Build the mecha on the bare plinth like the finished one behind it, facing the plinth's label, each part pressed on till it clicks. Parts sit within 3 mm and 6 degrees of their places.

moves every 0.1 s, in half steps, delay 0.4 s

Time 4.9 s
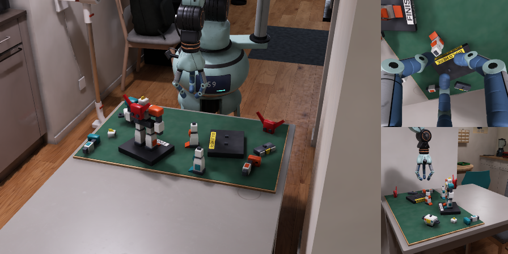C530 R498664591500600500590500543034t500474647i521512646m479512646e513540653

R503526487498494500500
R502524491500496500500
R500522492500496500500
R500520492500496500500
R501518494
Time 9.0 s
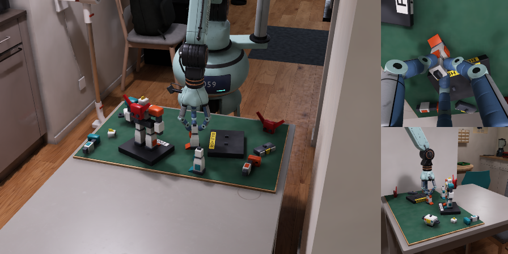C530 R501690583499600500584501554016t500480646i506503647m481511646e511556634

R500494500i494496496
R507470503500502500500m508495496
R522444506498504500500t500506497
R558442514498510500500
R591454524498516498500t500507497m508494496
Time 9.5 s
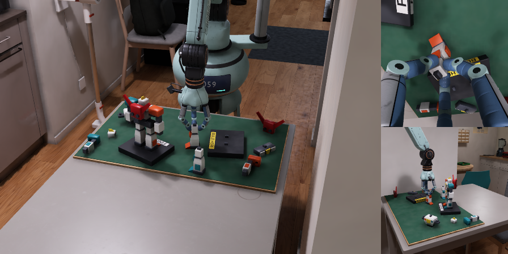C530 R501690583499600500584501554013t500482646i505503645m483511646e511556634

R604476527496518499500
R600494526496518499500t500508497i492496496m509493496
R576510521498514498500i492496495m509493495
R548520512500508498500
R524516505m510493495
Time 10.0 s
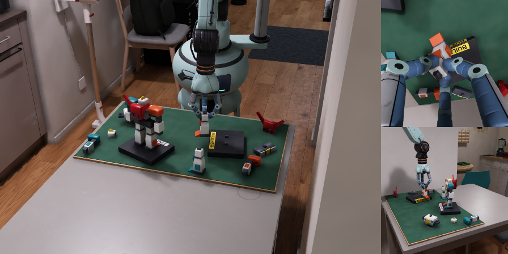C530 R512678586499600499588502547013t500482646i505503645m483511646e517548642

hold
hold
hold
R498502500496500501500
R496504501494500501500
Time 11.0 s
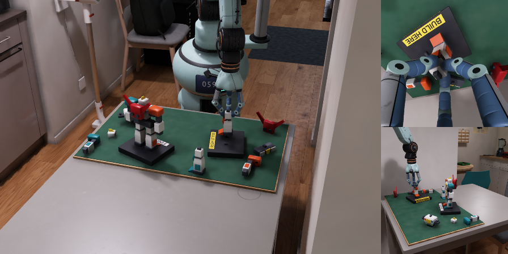C530 R529681591499600494592503538012t500482646i504503645m483511646e525546644

R500510500
hold
R500502500
hold
hold
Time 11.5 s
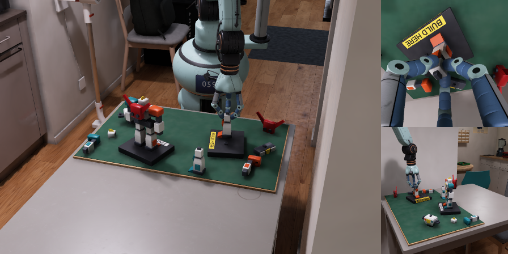C530 R529683591498600492593504537012t500482646i504503645m483511646e525547643

Rt500506497i495497497m507494496
Rt500502499i498499499m502498499
Rt500499500i501501500m499501500
Rt500497500i503502500m497502500
Rt500495500i505503500m496502500
Rt500491500i517509500m492504500
Rt500495500i515509501m495502500
Rt500498500m499500500
R500498500
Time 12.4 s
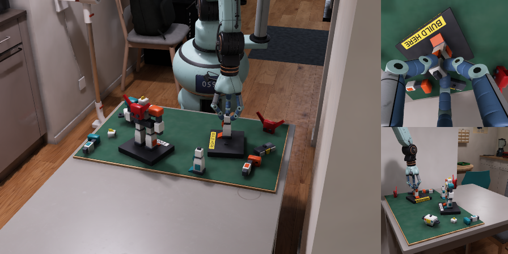C530 R529684591498600492593504537015t500480646i505503646m482512646e525548642

R500486500
R500472500t500505500i497498500m503498500
R500464500
R500464500t500504500m503498500
R499472496502500500500t500504500i496498500m503498500
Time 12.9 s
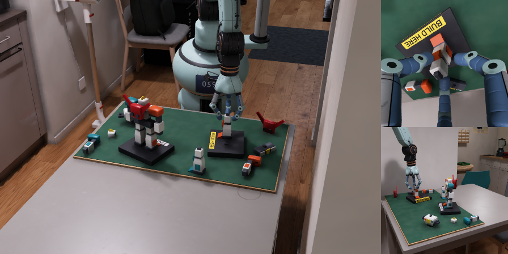C530 R529684591498600492593504537036t500473646i521513646m477514646e525548643

R501484494504500499500t500504500i496498500m503498500
R501494494506500499500t500504500i496498500m503498500
R501498494506500499500t500504500i496497500m503498500
R498500492506500499500t500504500i496497500m503498500
R498502492t500504500i496497500m503498500
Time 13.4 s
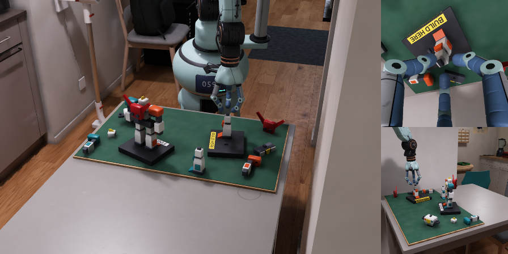C530 R529676591498600492593504537027t500479646i518511646m480512646e525544648

R500502492504500499500t500504500i496498500m499501500
R501500494504500499500t500504500i496498500
R499502496504500499500t500504500i496498500
Rt500504500i496497500
R500504500t500504500i496497500
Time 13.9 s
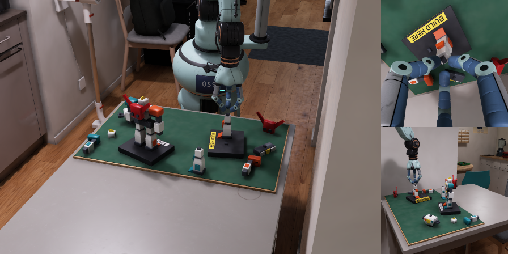C530 R529675589499600497593502537015t500485646i512507647m485509646e524545646

R500504500t500504500i495497500m499500500
R500510500t500505500
R500518500t500504498i495497497m504497499
R500524500t500504499i498498498m503498500
R500524500i498498499m503498501
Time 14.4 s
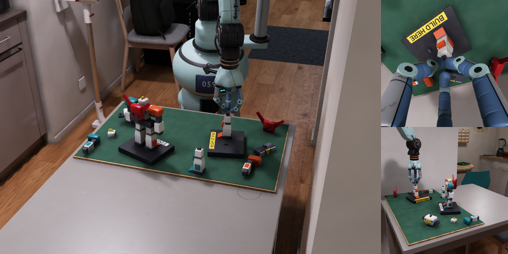C530 R529675588500600500593500537008t500491647i507504647m483510646e524546644

R500526500t500502500i499498499m503498501
R500528500t500505497i493494496m506497497
R502528500
Rm506497497
hold
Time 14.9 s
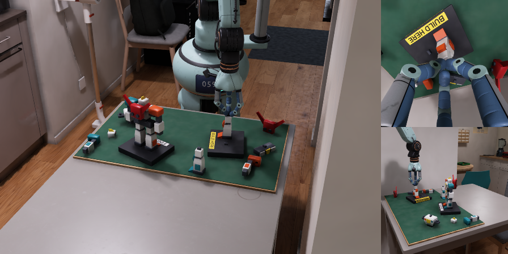C530 R529679588500600499593500537003t500495647i505505647m485508646e525548642

hold
R503530495
R503532495
hold
hold
R503518495
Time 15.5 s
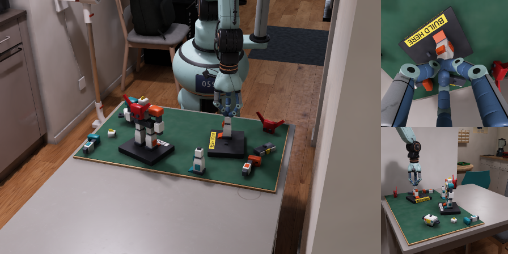C530 R528680589500600499593500537003t500494646i504504646m485507645e524548642

R503504495t500504499i495496498m504498499
R503502495t500502499i498499499m501499499
R503504497t500499500i500501499m499501500
Rt500497499i502501499m496502500
Rt500495499i504502499m495503500
Rt500489500i510505500m493505501
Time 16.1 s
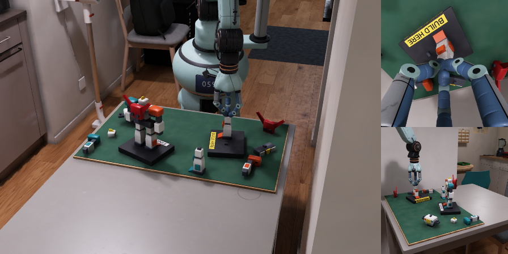C530 R528679589500600500593500537003t500494646i505504647m486507645e524548642

Rt500488501i511505500m497503501
Rt500490501i510505501m501500501
R500498500t500494501i507504501m501500501
R500488500t500498500i503502500
R497476497500502500500t500496500i504502500m497502500
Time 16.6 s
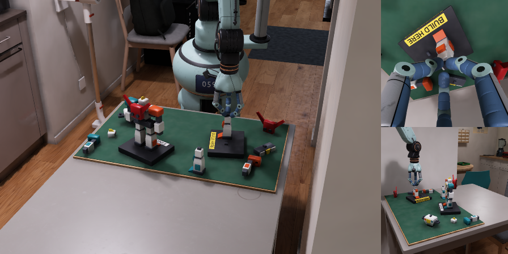C530 R529680588500600500593500537014t500488645i510506646m481510645e525548642

R488466482500508500500
R477462458500516500500
R458476425500534500500
R442498400500552500500
R435512387502564500500
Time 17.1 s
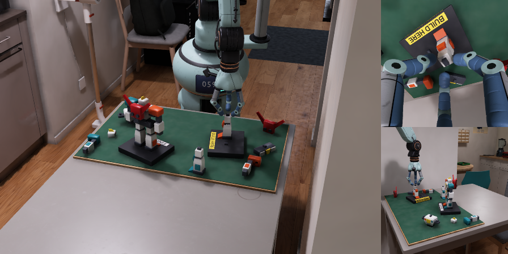C530 R529677588500600500593500537030t500477646i520512646m480511647e524547643

R435516387500566500500
R439518394498560500500
R446520407498550500500
R461524431498536500500
R474526452498524500500
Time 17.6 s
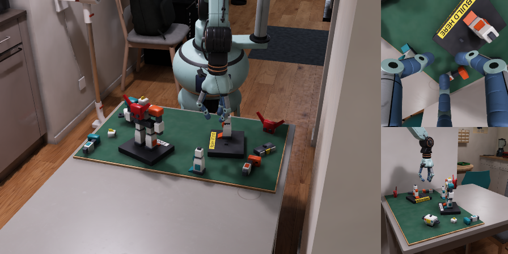C530 R517673567500600501600500501035t500474647i522513646m478513647e519555634

R487516476
hold
hold
hold
R500512500500502502500
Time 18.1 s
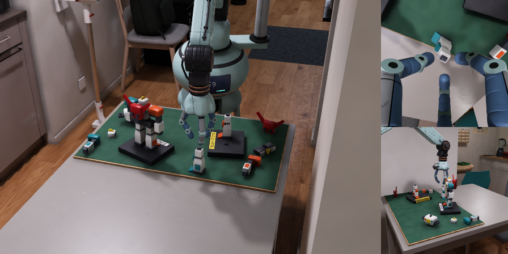C530 R504679545500600500592500460035t500474647i522513646m478513647e513574621

R500524500
R502532502500502502500
R500534502
R500532500
R500526500
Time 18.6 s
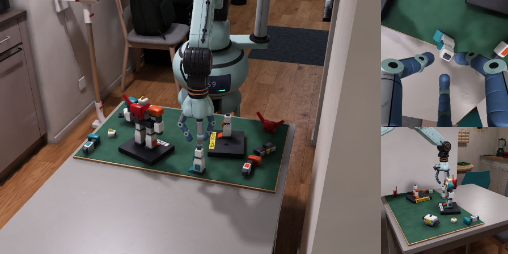C530 R503680544500600500591500459035t500474647i522513646m478513647e512575620

R500518500
R500510500t500505500i496498500m504498500
R500506500
R500502500t500505500i496498500m504497500
Rt500505500i496498500m504497500
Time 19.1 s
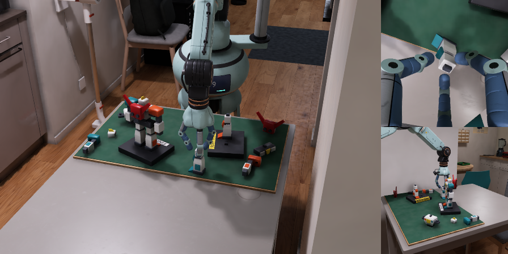C530 R503688545499600500591501458035t500474647i522513646m478513647e513580618

Rt500505500i496498500m504497500
Rt500505500i496497500m505498500
Rt500505500i500499500m501500500
Rt500505500i500501500
Rt500502499i495498498m505498498
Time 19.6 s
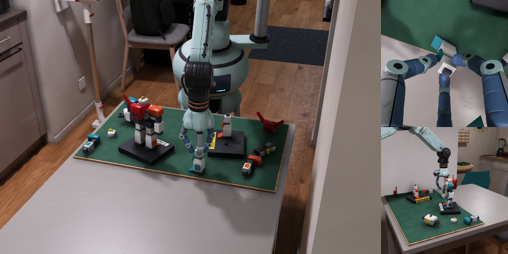C530 R503690545499600500591501458024t500481647i518511646m482510647e513580618

Rt500503497i490495495m510494495
Rt500506496i486492493m514492493
hold
Ri488495495m513495494
hold
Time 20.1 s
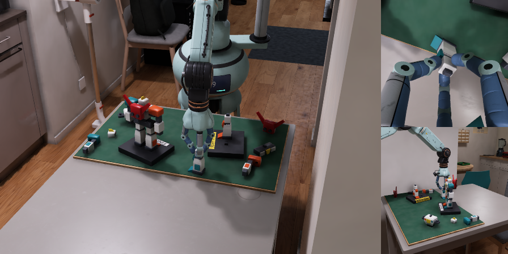C530 R503690545499600500591501458019t500487647i517510647m484509647e513580618

hold
R506478509500498500500
R517458523500494500500
R537454549500486498500
R552466573500480498500
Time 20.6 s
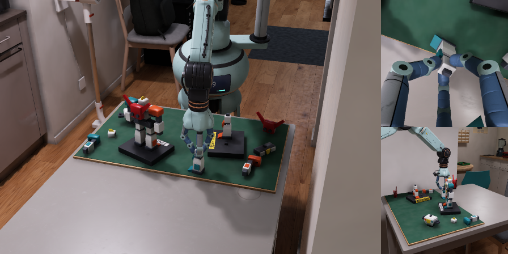C530 R503690545499600500591501458016t500487646i516508646m485507646e513580618

R561474585500474498500
R563480587499470496500
R561484583499472496500
R552490571500478498500i487496494m513496494
R540502553500486498500
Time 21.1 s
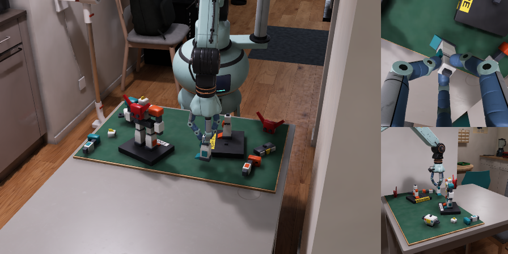C530 R510682554500600499594500467016t500487646i516508646m485507646e516567625

R526510533500492498500
R512510516502496498500
R503504505
hold
hold
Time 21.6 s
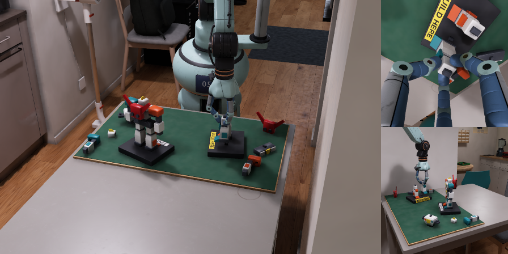C530 R525678574502600498599498488016t500487646i516508646m485507646e522553636

hold
R498502498502502500500
R498508498
R500512500
R500512500
R500510500
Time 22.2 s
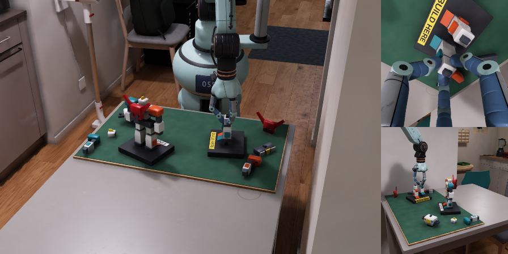C530 R527680577503600498599497490016t500487646i516508646m485508646e523553637

R500510500
R500510500
hold
Rm513497494
hold
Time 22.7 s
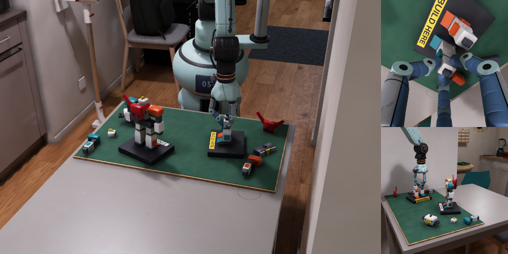C530 R527682577503600499599497489016t500487646i516508646m485508646e523555635

hold
Rt500503499i493498497m507498497
Rt500499500i499500500m500499500
Rt500498500i502501500m498501500
Rt500496500i503502500m497502500
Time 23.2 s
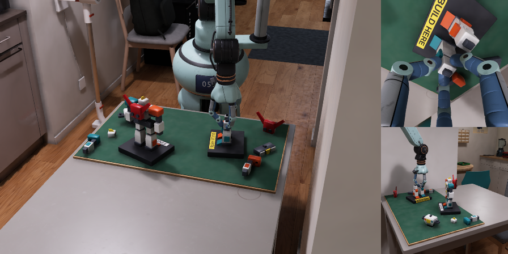C530 R527684577503600499599497489016t500487646i516508646m485508646e523555634

Rt500490500i507505499m493505499
Rt500490501m494505500
Ri503502500m496503500
hold
R500494500i501500501
R500480500t500499500
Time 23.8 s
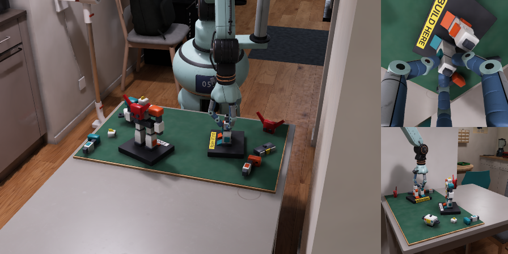C530 R527684577503600499599497489022t500484646i519510647m482509647e523555634

R500468500t500505500i497498500m504498500
R500464500i496498500
R500472500500500502500t500505500i496498500m504498500
R502482500t500505500i496498500m504498500
R502490500t500505500i496498500m504498500
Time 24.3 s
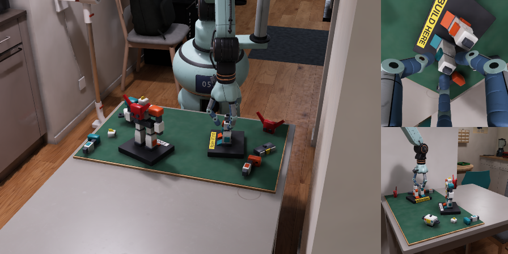C530 R527683577503600499599497489035t500475647i522513646m478513646e523554635

R502496498500500502500t500505500i496497500m504498500
Rt500505500i496497500m504497500
R502500500500500502500t500505500i496497500m504497500
R502500500t500505500i495498500m504497500
R502502500500500502500t500505500i495498500m505498500
